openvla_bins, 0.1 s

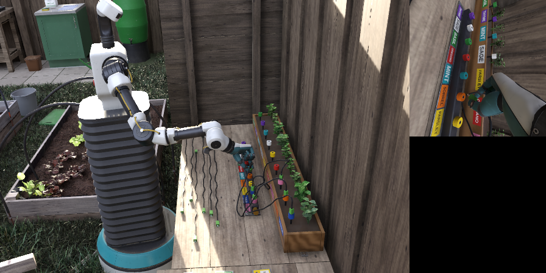R 202 136 1809, 54 84 5, 58 -41 70, 1, tips 24 36 125, 16 57 125, 7 45 63, -10 43 55, -22 42 51. Base. Camera 1066, -6 -88 -47

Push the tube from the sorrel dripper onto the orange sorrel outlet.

128 130 127 128 128 128 0 128 128 128 128 128 128 128 128 128 128 128 128 128 128 128 128 128 128
